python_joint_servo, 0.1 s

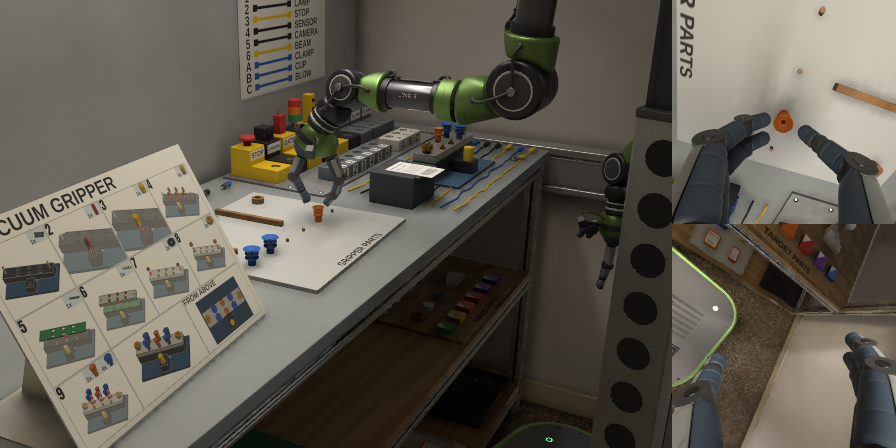R joints 14 -34 74 14 -48 16, 147 -236 720, 44 -24 -87, 64 -60 49, 126, tips 0 -75 146, 12 74 147, -12 74 147. L joints 13 -3 93 -14 -53 -157, 489 336 924, -2 -1 -100, 85 52 -2, 30, tips 0 24 146, 12 -23 147, -12 -23 146. Torso joints 823. Base. Camera -614 1408 1440, 66 -67 -35, -71 -70 1
right.servo_j([0.239, -0.595, 1.299, 0.237, -0.839, 0.271])
right.gripper.move(0.126)
right.move_thumb(0.000, -0.075, 0.146)
right.move_index(0.012, 0.074, 0.147)
right.move_middle(-0.012, 0.074, 0.147)
left.servo_j([0.228, -0.050, 1.616, -0.244, -0.928, -2.740])
left.gripper.move(0.030)
left.move_thumb(0.000, 0.024, 0.146)
left.move_index(0.012, -0.023, 0.147)
left.move_middle(-0.012, -0.023, 0.146)
torso.move(0.823)
base.move(0.000, 0.000, 0.000)

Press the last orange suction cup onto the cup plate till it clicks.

left.servo_j([0.227, -0.048, 1.589, -0.249, -0.904, -2.731])
left.move_thumb(0.000, 0.023, 0.146)
left.move_index(0.012, -0.022, 0.147)
left.move_middle(-0.012, -0.022, 0.146)
